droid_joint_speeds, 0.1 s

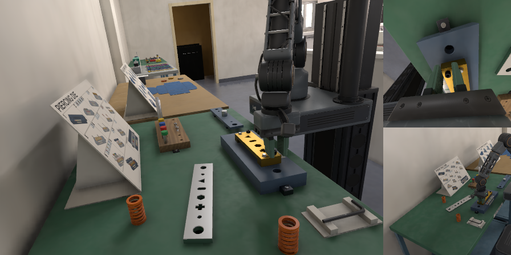R joints -55 32 112 0 36 150, 302 346 77, 0 0 -100, 100 -9 0, 22. Torso joints 569. Base. Camera 592 870 371, -14 -93 -34, -98 19 -11

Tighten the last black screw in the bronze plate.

[-0.03, -0.04, 0.06, -0.02, -0.01, -2.13, 0.82, 0.000, 0.000, 0.000, 0.00]
